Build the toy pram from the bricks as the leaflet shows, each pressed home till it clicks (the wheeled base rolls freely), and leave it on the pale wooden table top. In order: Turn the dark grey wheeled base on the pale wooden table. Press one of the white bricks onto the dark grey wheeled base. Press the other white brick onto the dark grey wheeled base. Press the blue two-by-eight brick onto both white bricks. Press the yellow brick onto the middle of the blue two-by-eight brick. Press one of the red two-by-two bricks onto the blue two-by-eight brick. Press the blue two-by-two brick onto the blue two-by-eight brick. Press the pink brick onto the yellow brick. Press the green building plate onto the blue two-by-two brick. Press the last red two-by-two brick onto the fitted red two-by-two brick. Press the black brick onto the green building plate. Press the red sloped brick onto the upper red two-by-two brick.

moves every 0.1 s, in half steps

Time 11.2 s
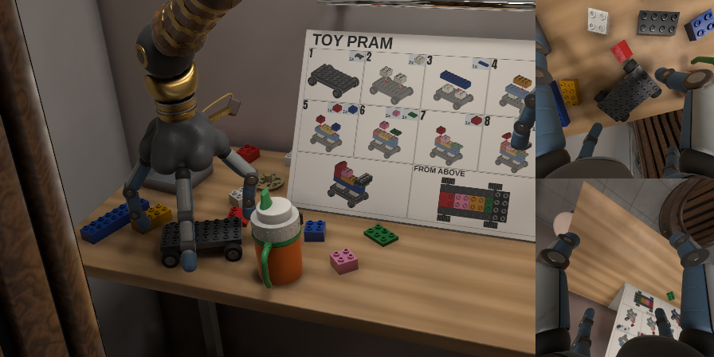C529 R588626470500600500422500563195t500390679i609500679m500609679r391500679e556556371 L453665523500600505600500501144t500582679i646500657m500418679r354500658e488528447

hold
hold
L497492500t500496500m500504500
L496484502t500490500m500509500
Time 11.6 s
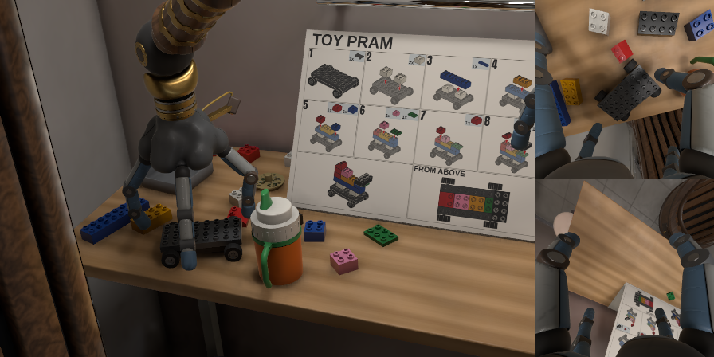C529 R588626470500600500422500563195t500390679i609500679m500609679r391500679e556556371 L453664523500600505600500501141t500580679i646500657m500420679r354500658e488528447

L500472507500498500500t500489500m500511500
L501464516500494500500t500491500m500512500
L507468535498486499500m500512500
L510480554497480498500t500493500m500512500
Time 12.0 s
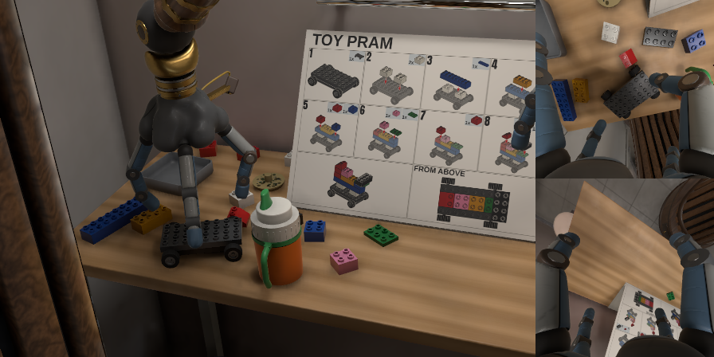C529 R588626470500600500422500563195t500390679i609500679m500609679r391500679e556556371 L454657528500600505600499509116t500569679i646500657m500434679r354500658e491523451

L514490567497476498500t500489500m500512500
L514500569497474500500t500488500m500512500
L515506565498474499500t500488500m500512500e492510556
L519508556498476499500t500487500m500513500e485520538
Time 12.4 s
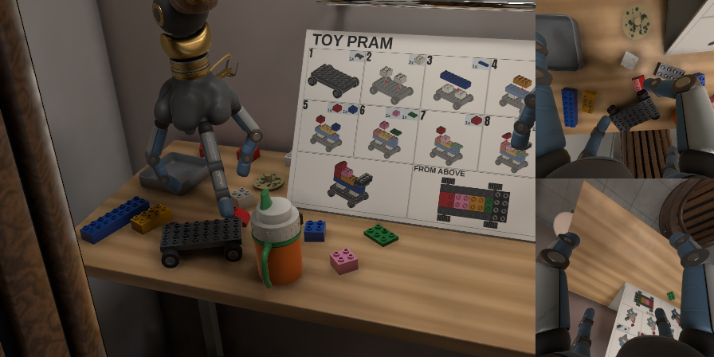C529 R588626470500600500422500563195t500390679i609500679m500609679r391500679e556556371 L458658543500600502596499528088t500555679i646500657m500448679r354500658e492521467

L520510547498476499500t500487500m500513500e490508545
L526510543498476499500t500487500m500513500
L526512539498476499500t500487500m500513500
L528514533500478500500t500488500m500507500e490508527
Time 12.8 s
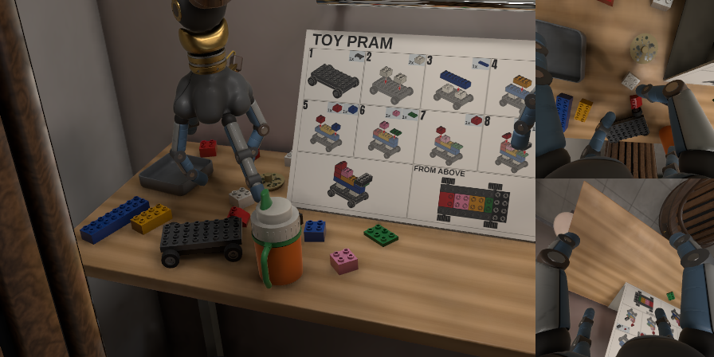C529 R588626470500600500422500563195t500390679i609500679m500609679r391500679e556556370 L464660552500600500589500545057t500539679i646500657m500462679r354500658e491521477

L525518523500480500500t500492497i498500502m500512496r502500502e485524507
L521520515500484500500t500498499i501500500m500503499r500500499e485522507
L516520512501488498500t500495498i500500501m500507497r501500500
L511522505501492498500t500487496i494500505m500516493r503500503
